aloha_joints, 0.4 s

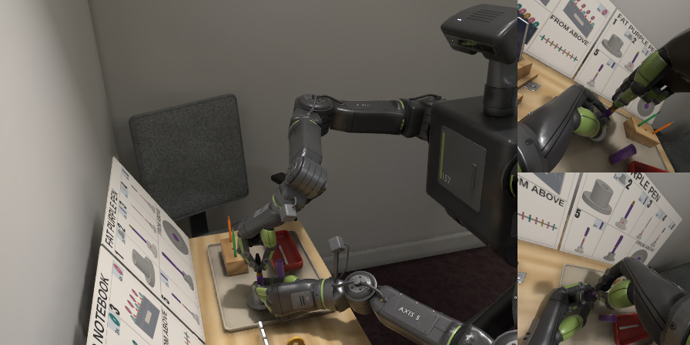R joints 100 6 -99 81 -116 90 -79, 559 11 105, 0 1 -100, 90 -43 0, 1, tips 16 38 124, 23 51 124, 6 57 126, -10 40 62, -21 39 56. L joints 44 38 -66 106 -8 -32 145, 552 11 56, 33 -90 -27, -94 -34 -1, 0, tips 15 -41 122, 16 -62 125, 7 -45 63, -10 -43 56, -22 -42 51. Torso joints 301. Base. Camera 721 919 723, -17 -90 -41, -97 22 -7
[0.765, 0.662, -1.158, 1.859, -0.134, -0.555, 2.524, 0.00, 0.015, -0.041, 0.122, 0.016, -0.062, 0.125, 0.007, -0.045, 0.063, -0.010, -0.043, 0.056, -0.022, -0.042, 0.051, 1.740, 0.110, -1.728, 1.415, -2.018, 1.567, -1.370, 0.01, 0.016, 0.038, 0.124, 0.023, 0.051, 0.124, 0.006, 0.057, 0.126, -0.010, 0.040, 0.062, -0.021, 0.039, 0.056, 0.301, 0.000, 0.000, 0.000]

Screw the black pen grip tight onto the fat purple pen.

[0.770, 0.665, -1.160, 1.864, -0.129, -0.560, 2.522, 0.00, 0.021, -0.075, 0.102, 0.027, -0.011, 0.088, 0.007, -0.045, 0.063, -0.010, -0.043, 0.056, -0.022, -0.042, 0.050, 1.683, -0.193, -1.694, 0.862, -1.895, 1.954, -0.910, 0.00, 0.016, 0.051, 0.119, 0.023, 0.048, 0.123, 0.006, 0.048, 0.122, -0.010, 0.041, 0.057, -0.021, 0.040, 0.053, 0.299, 0.000, 0.000, 0.000]
